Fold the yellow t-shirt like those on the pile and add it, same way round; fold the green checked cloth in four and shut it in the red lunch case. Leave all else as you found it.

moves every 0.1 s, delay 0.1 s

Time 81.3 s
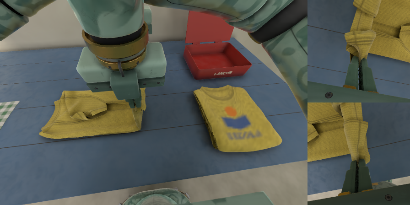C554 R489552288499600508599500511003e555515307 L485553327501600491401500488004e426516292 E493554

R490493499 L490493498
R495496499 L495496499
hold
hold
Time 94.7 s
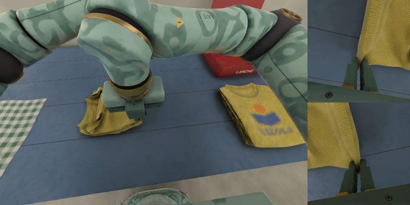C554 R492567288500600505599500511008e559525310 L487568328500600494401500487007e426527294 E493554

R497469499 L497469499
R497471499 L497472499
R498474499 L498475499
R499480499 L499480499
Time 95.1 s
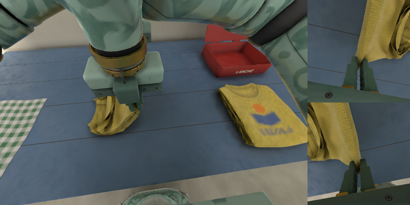C554 R491555288500600505599499512008e557516308 L486556328500600494401500488007e427518293 E493554

R499486499 L499485500
R500492499 L500492500
hold
hold
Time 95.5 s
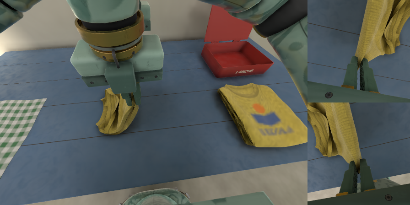C554 R490551288500600505599499512008e557513307 L485552328500600494401500488007e427515292 E493554

hold
hold
hold
R500501500
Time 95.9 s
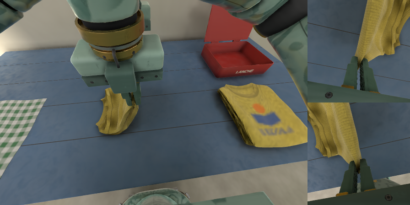C554 R490551288500600505599499512008e557513307 L485552328500600494401499488007e427515292 E493554

hold
R500500499
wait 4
R500496499e501496498 L500495499e500497499
R500490498e503485494 L500489498e501489496
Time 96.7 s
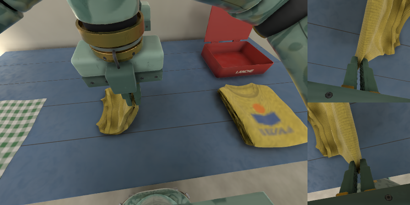C554 R490551288500600505599499512008e557513307 L485552328500600494401499488007e427515292 E493554

R500482497501500500500e505475490 L500481497501500500500e502481492
R501476497e506468487 L501476497e504476490
R501473498e507465486 L501472498e507473490
R500474499e505468487 L500474500e507475491
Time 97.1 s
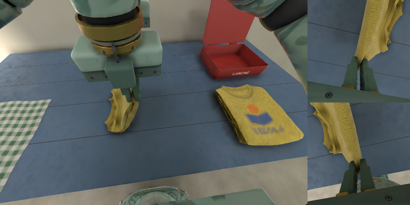C554 R490550292500600506599499512008e559507306 L485551331500600494401500487007e429512292 E493554

R500477499e504472489 L500476500e505479491
R500479499e504474490 L500478499501500500500e505480492
R500478499e503474489 L500478499e506479492
R500477499e503473489 L500477500e507478492
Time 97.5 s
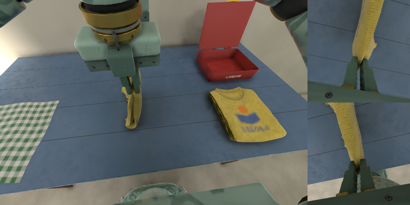C554 R489550296500600506599499512008e559505306 L484550336500600495401500487007e431512293 E493554

R500478499e503474489 L500478500e508479493
R500479500e503475490 L500479500e507481493
R500479500e503475490 L500479500e507481493
R500478500e502474490 L501479500e508480493
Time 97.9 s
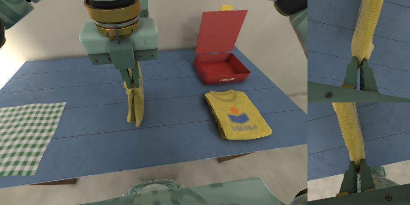C554 R489550301500600506599499512008e560503306 L483551341500600495401499487007e433513295 E493554

R500478500e502473490 L501478500e508480493
R500480500e502474490 L500480500500500500500e508482494
R500484500499500500500e502477492 L500484500e507485495
R500490500e501484495 L500491501e505491497
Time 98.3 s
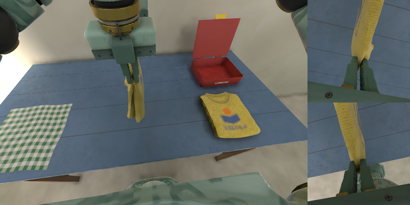C554 R488551306500600506599499512008e560502307 L483552346500600495401499487007e436515297 E493554

R500496500e501492497 L500497501500500500500
hold
hold
R500498499
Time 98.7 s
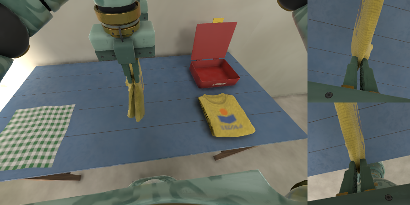C554 R488553308500600505599499512008e560503307 L483554347500600494401499488007e437517298 E493554

hold
hold
hold
hold
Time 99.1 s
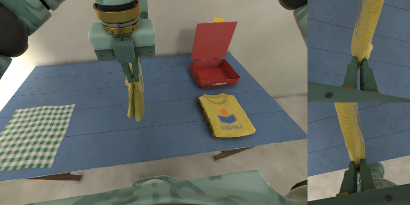C554 R488553308500600505599499512008e560503308 L483553347500600494401499488007e437517298 E493554

R500499499
hold
hold
hold
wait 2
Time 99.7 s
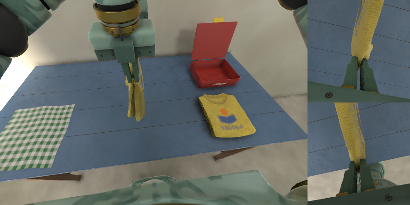C554 R488553308500600505599499512008e560503308 L483553347500600494401499488007e437517298 E493554

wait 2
R502498501500497500500 L498498501500498499500
R503497503500495499500 L497497502500495498500
R505497505501492499500 L495496503500492498500
R507496507501489498500 L493496504500490497500
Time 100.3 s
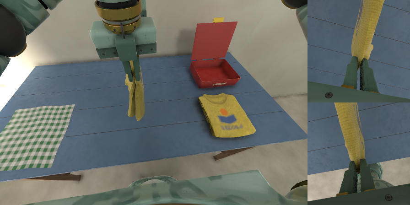C554 R489552309501600506598498518008e561502307 L482553348503600494402501481007e436517298 E493554

R509495510501487498500 L492495505501488497500
R509495511501486498500 L491494506501486497500
R510495512502485497500 L491494506501485497500
R510495513502485497500 L491495505501485496500
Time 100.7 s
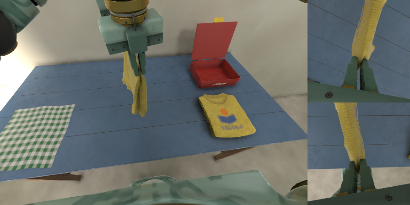C554 R493550314503600508592494538007e564500306 L478551351508600496408506462007e432516297 E493554

R509494514502485497500 L491495504502486497500
R509494514502485497500 L491494504502486497500
R509495514502485497500 L493494503502485497500
R509495515502486498500 L493495503502485497500
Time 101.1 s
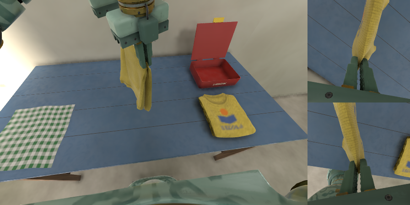C554 R497548319505599511583490555007e565498305 L475549353512599501417511446007e428516297 E493554

R508495516502486498500 L492495503502485497500
R508494516502485498500 L493494502502485498500
R508495516503485497500 L493494502502485498500
R507495516503485498500 L494494501502486498500
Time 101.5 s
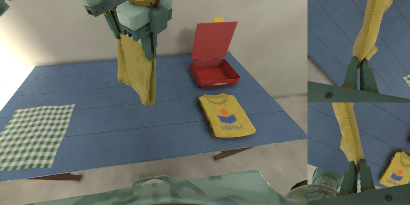C554 R501546327506599516567484573007e568496303 L472547354515599508433516427007e422514295 E493554

R506495517503485498500 L494495501502486498500
R506494517503485498500 L495495501503485498500
R506494517503485498500 L495495500503485498500
R505496517503486499500 L495495499503486498500
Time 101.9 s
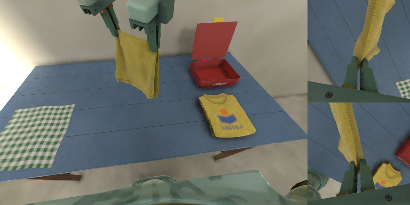C554 R504544335505598521549479585007e570495302 L469545355516598515451521415006e417513293 E493554

R505497518503486499500 L496496500503486498500
R505497519503485499500 L497497500503485498500
R504498519503485499500 L497498500503485499500
R503499519503485499500 L498498499503485499500
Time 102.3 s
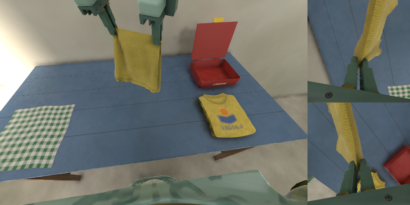C554 R506543343502597525529475592007e572495303 L467544355514596522470526408006e414511291 E493554

R502499518504485500500 L499499499503485499500
R502499519504485500500 L499499499503485499500
R502499519504485500500 L499499499503486500500e497490494
R501499519503485500500 L499499499503486500500
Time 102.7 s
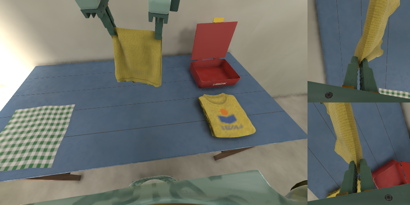C554 R506543351496595530508470595007e573497304 L467544355509595529491530405006e412508289 E493554

R501499517503487500500 L500499498503486500500
R500500515503488500500 L500499498503488500500
R499499512503490501500 L501500499502491500500
R499499509502493501500 L501499499501493500500
